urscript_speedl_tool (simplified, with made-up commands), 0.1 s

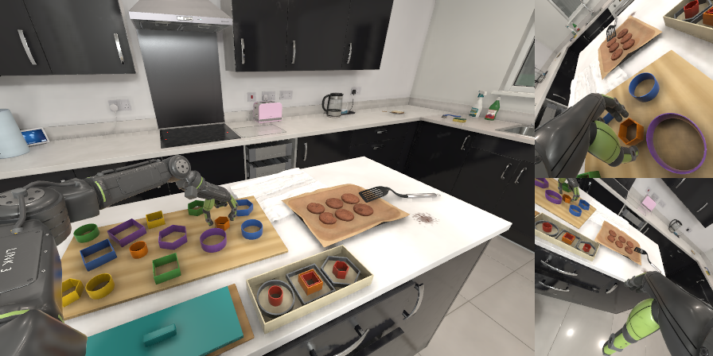R 418 245 153, 0 100 0, -16 0 99, 96, tips 15 -12 123, 21 106 124, 4 106 125, -13 107 122, -28 104 102. L -149 449 584, 0 100 1, -88 0 -47, 52, tips 15 -13 125, 24 -80 125, 6 -80 125, -10 -40 66, -21 -39 59. Base. Camera 1442, 0 46 89, 100 0 0

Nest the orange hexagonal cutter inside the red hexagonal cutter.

right: speedl(in_tool([0.000, 0.000, 0.000, 0.00, 0.00, 0.00]), a=5)
right: rq_move(0)
right: set_thumb([0.000, 0.000, 0.000])
right: set_index([0.000, 0.000, 0.000])
right: set_middle([0.000, 0.000, 0.000])
right: set_ring([0.000, 0.000, 0.000])
right: set_little([0.000, 0.000, 0.000])
left: speedl(in_tool([-0.001, -0.001, 0.016, 0.00, 0.00, 0.00]), a=5)
left: rq_move(130)
left: set_thumb([0.000, -0.009, -0.005])
left: set_index([0.000, 0.000, 0.000])
left: set_middle([0.000, 0.000, 0.000])
left: set_ring([0.000, -0.005, -0.010])
left: set_little([0.000, 0.000, 0.000])
set_base([0.000, 0.000, 0.00])
